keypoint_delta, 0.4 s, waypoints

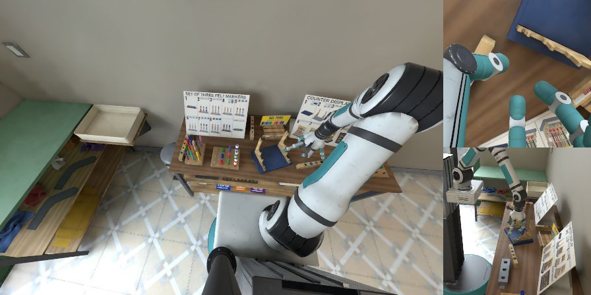R 460 742 424, -11 99 -2, 20 4 98, 37, tips 0 -26 147, 112 -36 129, 15 21 147, -15 22 147, -109 -35 133. Base. Camera 902, 0 86 51, 100 0 0

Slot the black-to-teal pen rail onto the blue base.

R521525475472500531547500494t500500500i500500500m500500500r500500500l496499496
